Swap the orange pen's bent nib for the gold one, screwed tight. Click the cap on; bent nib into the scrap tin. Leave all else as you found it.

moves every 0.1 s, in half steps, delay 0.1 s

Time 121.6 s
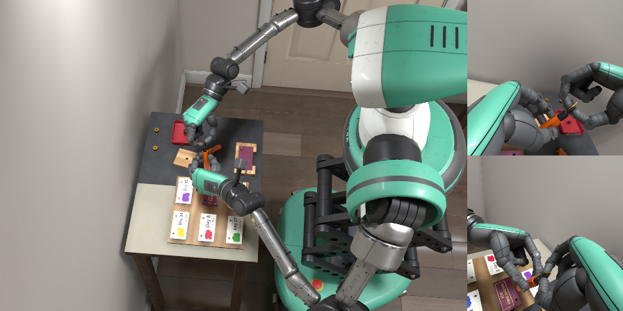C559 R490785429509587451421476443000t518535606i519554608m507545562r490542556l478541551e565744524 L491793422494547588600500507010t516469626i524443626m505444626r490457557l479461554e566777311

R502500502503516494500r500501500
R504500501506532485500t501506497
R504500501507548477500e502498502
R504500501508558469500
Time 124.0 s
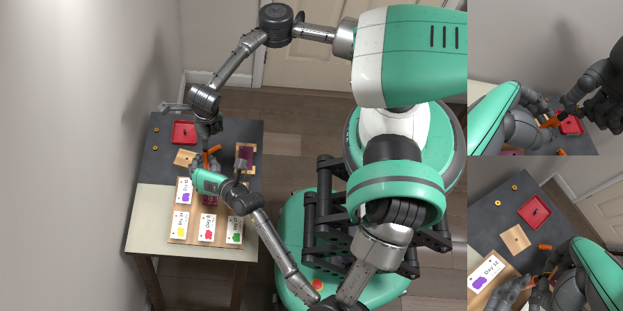C559 R492785429511589456495545589000t518535607i519554609m507545564r490543557l478541552e538736496 L491792422494547588600500507010t516469626i524443626m505444626r490457557l479461554e566777311

Rt500498500i500502500m500500499
Rt500497500i500503499m500500499
Rt500495500i499504499
Rt500493501i499510500m500499505r500499502l501498502
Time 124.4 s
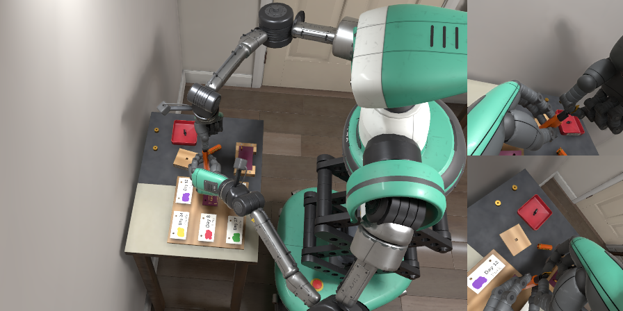C559 R492785429511589456495545589004t518532606i519557608m507545563r490543556l478541551e538736496 L491792422494547588600500507010t516469626i524443626m505444626r490457557l479461554e566777311

Rt500496500i499508500m500498507r500498506l501498505
Rt500499500m500498508r500499504l500499504
Rm500500506r499499503l500499506
R500500500499488508500t500501500m500501505r500498504e505492509
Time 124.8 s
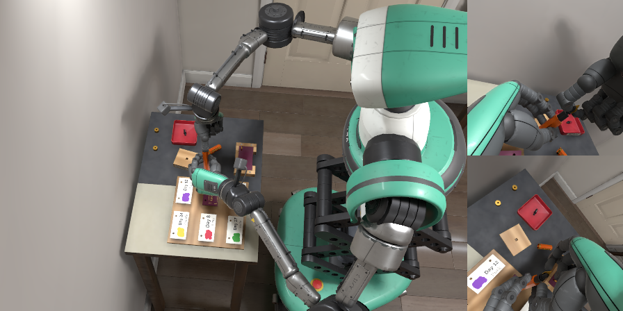C559 R492785429511589456495545589011t518527607i518565608m507543570r490541561l478540555e538736496 L491793422494547588600500507010t516469626i524443626m505444626r490457557l479461554e566777311

R500500500496468517500l501500504
R500498502492444527500r500499503
R499500504489422538500r500500502
R497498505488410546500e546498572
